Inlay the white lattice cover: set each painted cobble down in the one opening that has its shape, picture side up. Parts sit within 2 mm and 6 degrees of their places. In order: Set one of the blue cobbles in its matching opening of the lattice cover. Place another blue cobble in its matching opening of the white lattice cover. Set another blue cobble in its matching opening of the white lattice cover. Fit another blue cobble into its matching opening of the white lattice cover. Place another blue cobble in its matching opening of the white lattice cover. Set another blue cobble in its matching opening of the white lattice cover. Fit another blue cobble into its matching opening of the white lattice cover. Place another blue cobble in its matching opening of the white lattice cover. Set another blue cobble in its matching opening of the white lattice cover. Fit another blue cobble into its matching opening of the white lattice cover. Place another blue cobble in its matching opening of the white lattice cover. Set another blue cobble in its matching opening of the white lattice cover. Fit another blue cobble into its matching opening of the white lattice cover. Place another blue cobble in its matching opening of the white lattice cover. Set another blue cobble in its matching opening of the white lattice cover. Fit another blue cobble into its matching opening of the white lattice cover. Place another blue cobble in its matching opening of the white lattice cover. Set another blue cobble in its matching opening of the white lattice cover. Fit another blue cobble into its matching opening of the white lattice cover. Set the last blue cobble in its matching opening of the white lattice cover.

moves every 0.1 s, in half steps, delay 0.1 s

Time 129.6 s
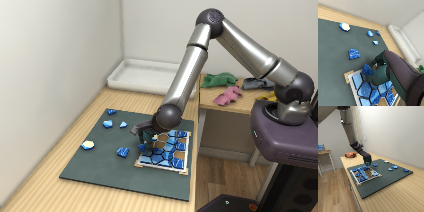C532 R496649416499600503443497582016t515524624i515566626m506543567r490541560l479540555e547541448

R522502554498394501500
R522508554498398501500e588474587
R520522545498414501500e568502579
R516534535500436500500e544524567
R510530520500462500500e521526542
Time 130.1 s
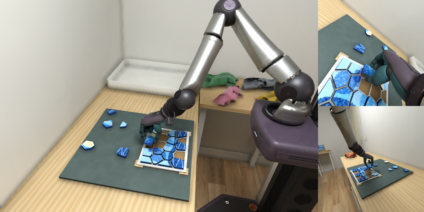C532 R500652426497600501402497522016t515524624i515566626m506543567r490541560l479540555e565533466

Re508516521
hold
R502500499498500501500
hold
hold
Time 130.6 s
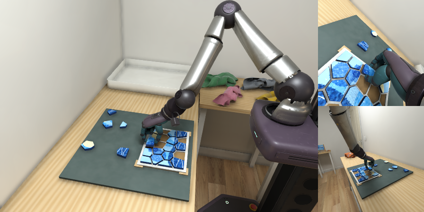C532 R500655428497600501401497510016t515524624i515566626m506543567r490541560l479540555e567537471

R497500500
R494502499500498500500
R496506498
R499510498
R500512500
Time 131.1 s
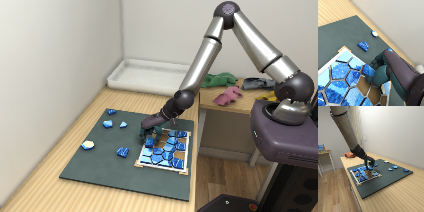C532 R500656428497600500400497509016t515524624i515566626m506543567r490541560l479540555e567537471

R500514500
hold
hold
hold
Rt499504499i501496499
Rt500501500i500499500
